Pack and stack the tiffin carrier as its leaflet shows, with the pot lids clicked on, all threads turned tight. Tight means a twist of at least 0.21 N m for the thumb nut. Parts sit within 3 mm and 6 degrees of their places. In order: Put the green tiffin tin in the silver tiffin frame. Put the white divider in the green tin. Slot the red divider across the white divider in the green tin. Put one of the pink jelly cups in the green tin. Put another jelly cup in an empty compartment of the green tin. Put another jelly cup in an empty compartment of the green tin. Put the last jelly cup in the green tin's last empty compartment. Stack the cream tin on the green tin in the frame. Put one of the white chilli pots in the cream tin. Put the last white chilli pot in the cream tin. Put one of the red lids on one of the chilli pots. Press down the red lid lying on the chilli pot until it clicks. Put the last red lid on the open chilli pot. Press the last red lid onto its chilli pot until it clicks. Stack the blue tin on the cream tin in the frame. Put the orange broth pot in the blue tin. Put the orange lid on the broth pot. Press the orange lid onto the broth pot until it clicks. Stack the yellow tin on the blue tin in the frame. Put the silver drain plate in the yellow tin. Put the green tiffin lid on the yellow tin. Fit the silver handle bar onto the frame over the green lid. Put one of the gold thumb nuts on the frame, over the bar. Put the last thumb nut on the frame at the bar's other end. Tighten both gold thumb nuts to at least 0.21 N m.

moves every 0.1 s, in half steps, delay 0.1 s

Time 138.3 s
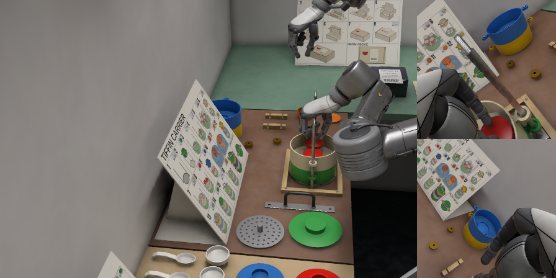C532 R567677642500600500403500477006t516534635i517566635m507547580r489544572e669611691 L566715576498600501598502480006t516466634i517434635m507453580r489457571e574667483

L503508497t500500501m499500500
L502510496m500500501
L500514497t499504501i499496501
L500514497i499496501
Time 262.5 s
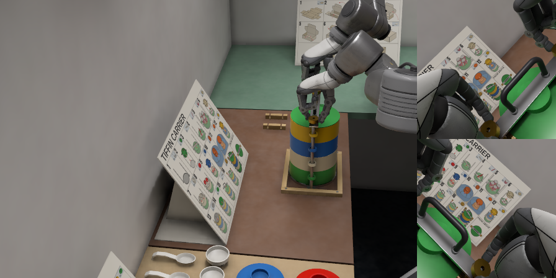C532 R568682588500600499402500520010t515531634i516568635m507547571r489545563e624603661 L560682548500600499578499438010t516468634i518432635m507453570r489456562e585618442

R500500497503608500500t502525491m500501497r500501498e436476397 L500500497504594499500t503476492r500499499
R500500497503600500500t502525491r500501499 L499500498504586499500t503476492r500498499
R500500497503580497500t502525491m500502499r500501499 L499498498502570499500t502476492
R500500500503544497500t502525492 L498498501502538499500t502476492
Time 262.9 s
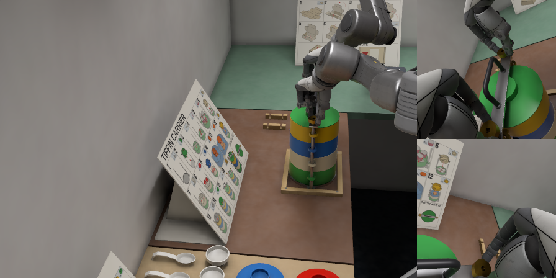C532 R568682588499600499443500582010t515532634i516569635m507548568r489546560e614600644 L560682548499600500523500403010t516468634i516432635m507452568r489454560e587614440

R500500500t502525492 Lt502476492
Rt502525492 Lt502476492
Rt502525491 Lt502475492
Rt501515496i503485496 Lt501485496i502515496
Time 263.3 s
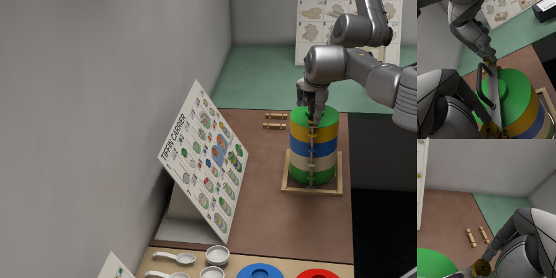C532 R568681588500600500453500588011t515532634i516569635m507549568r489546560e613600642 L560682548500600500513500401010t515468634i516432635m507452568r489453560e587614440

R500498500t500503499i500497499 L498498501t500497499i500503499
Rt500499500i500501500 L498496501t500501500i500499500
L498498501
R501500502500488500500t500499500 L500498500500488500500i500499500e501492502
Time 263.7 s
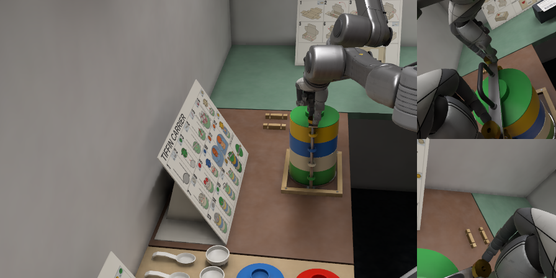C532 R568681588500600500453500588014t515529634i516571635m507549568r489546560e613600641 L559681548500600500513500401013t515471634i516430635m507452568r489453560e587614440

R501498502500458500500i500501500 L502500499498456501500t500501500e502502496
R504498502500430500500t500497500i500503500 L504498499498428501500t499504500i500497500e497530490
R505498503498414501500i500503500e541514575 L507498502501414502500i500497500
R505498503498406501500i500501500 L505498503501406502500t500502500
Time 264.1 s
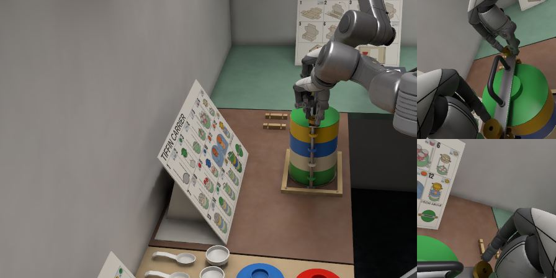C532 R568681588500600501419500559018t515527634i516573635m507549568r489546560e618601652 L559681547500600500555499417018t515473634i516427635m507452568r489453560e587617439

R503498503498404501500i500501500m500499504r500498504 L503500503501404502500i500498500m500501505r500502504
R503500503498404501500m500498508r500499506e559526581 L501500504500404500500m500501506r500501505
R503500503497404500500m500498508r500499506 L503500503498404501500m500499508r500501506
R503498503497404500500i500501500m500498505r500499506 L503498500498404501500m500500505r500501506e464488594
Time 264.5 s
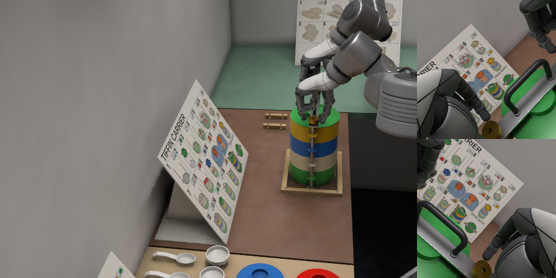C532 R568682588500600501400501492018t515526634i516574635m507547575r489545565e630605668 L559681548501600501596500473019t515474634i516425635m507453574r489454565e580619451

R501496502497406500500m500499504r500499505 L503498500498404501500m500499504e471470604
R500496500498412501500m500500502r500499504 L502498499496410501500r500502504
R500494500497444503500m500500502 L502498499496444501500m500500502
Rm500501502 L503498497496478501500m500500502
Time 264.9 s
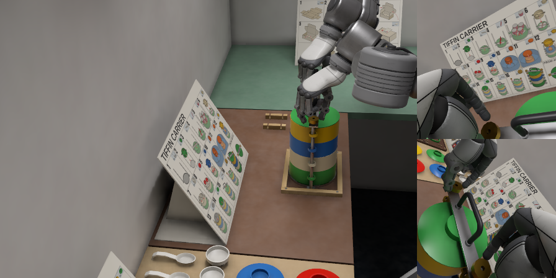C532 R568682588500600501421500439018t515526634i516575635m507546578r489544571e637604673 L559681548500600501595500531019t515473634i516425635m507452577r489457570e576614467

Lr500500501
Lm500500502
hold
Lm500501501
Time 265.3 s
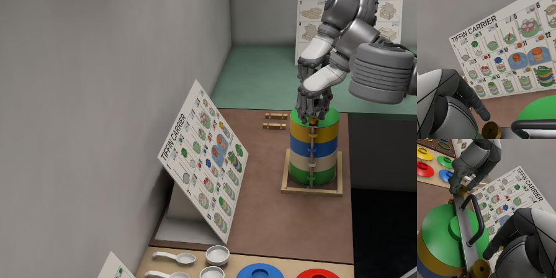C532 R568681588499600500422500438018t515526634i516575635m507547580r489544571e637604673 L559681548499600500594501533019t515473634i516425635m507452580r489457571e576614469

hold
R503500500500498500500
hold
hold
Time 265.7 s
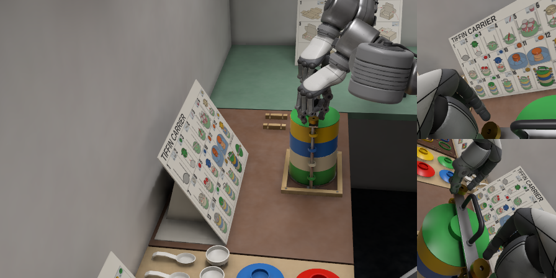C532 R568682588500600500422500437018t515526634i516575635m507547580r489544571e638604673 L559681548499600500594501533018t515473634i516425635m507453580r489457571e576614469

hold
R503496497t501503500i500497500 Lt501497500i500503500
R503496495t501504500i500496500 L503496497t501495500i500505500
R503498495t501504500i500496500 L503498497i500505500
Rt501504500i500496500 Lt500501500i500505500
R503500497t500499500i500496500 L502502499i500505500
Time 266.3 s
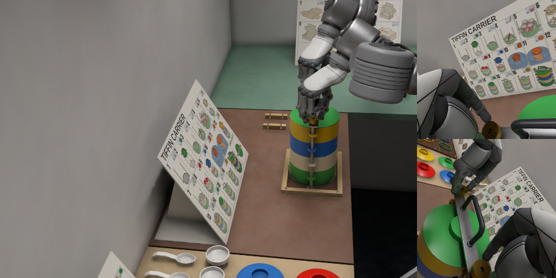C532 R568681588500600500422500437014t515529634i516572635m507547580r489544571e637604673 L559681548499600500594501533014t515471634i517429636m507453580r489457571e576614469

Ri500498500 Lt501491498i501509498m500500499r500500499
Rt501509498i501492498m499500499r500500499 Lt502480495i503517494m500500497r500500497
R504500499500508500500t502519495i503484495m500500497r500500497 L503498497502506499500t502480495i503517494m500500496
R504500499500540500500t502516496i502487496m500500496 L504498499502540499500t501488497i501510497r500500497e510504461
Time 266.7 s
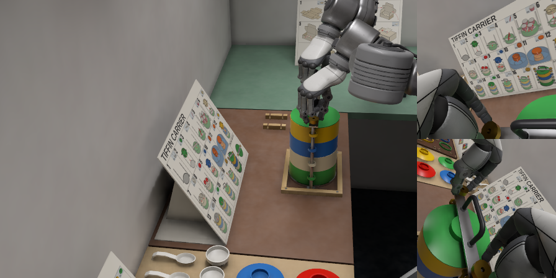C532 R568681588500600500422500437013t515529634i516570635m507547580r489544571e637604673 L559682548500600500594501533012t515471634i517432635m507453579r489457570e576614469

R504500499500574500500t501512497i501489497r500500497e474516488 L504500499500576500500t501489497m500500497r500500497
R503500497500592500500t501513496i501486495m500500497r500500497 L502500496500592500500t501488497i501511497m500500497r500500497
R502500496500596500500t501516495i502483494m500500497r500500497 L502500496500596500500t501486496i502514495m500500497r500500497
R502500496500596500500t501518494i503481493m500500497r500500497e437486433 L502500496503598500500t501483495i503517494m500500497r500499497e537516410
